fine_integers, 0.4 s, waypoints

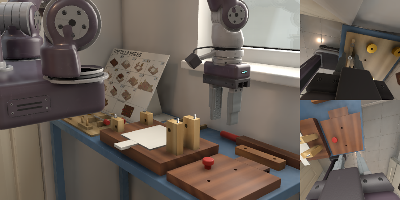R 352 -325 190, -1 0 -100, 1 -100 0, 40. L 293 527 26, -1 0 -100, 100 2 -1, 26. Base. Camera -213 -820 409, 57 79 -24, 81 -59 -1
35246,-32480,18983,-31385,-84,123,3968,29341,52731,2594,-22003,-22395,110,2598,0,0,0

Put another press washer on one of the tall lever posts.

35225,-32507,18980,-31371,-81,123,3969,29339,52740,2585,-22153,-22358,1,278,10,-43,0
